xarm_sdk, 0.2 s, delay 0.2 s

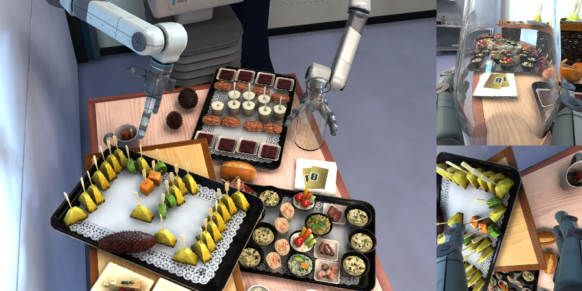R 673 -340 319, 17 -36 -92, -87 38 -31, 126, tips 0 -75 146, 12 74 147, -12 74 147. L 649 186 98, 86 -51 -7, -51 -86 0, 126, tips 0 75 146, 12 -74 147, -12 -74 147. Camera 1721 -518 1354, -64 23 -74, 34 94 1
right.set_servo_cartesian([672.9, -340.1, 319.4, -161.5, -14.2, -118.5])
right.set_gripper_position(850)
right.move_thumb(0.0, -75.4, 145.8)
right.move_index(11.5, 74.1, 146.9)
right.move_middle(-11.5, 74.1, 146.8)
left.set_servo_cartesian([649.3, 186.4, 97.8, 178.0, -86.0, -29.0])
left.set_gripper_position(850)
left.move_thumb(0.0, 75.3, 145.7)
left.move_index(11.5, -73.7, 146.6)
left.move_middle(-11.5, -73.7, 146.7)

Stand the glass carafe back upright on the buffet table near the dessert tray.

right.move_thumb(0.0, -75.1, 145.6)
right.move_index(11.5, 73.1, 147.0)
right.move_middle(-11.5, 73.6, 146.8)
left.set_servo_cartesian([619.4, 204.2, 116.2, 178.3, -86.0, -29.2])
left.move_thumb(0.0, 75.2, 145.7)
left.move_index(11.5, -74.3, 146.7)
left.move_middle(-11.5, -73.2, 146.7)
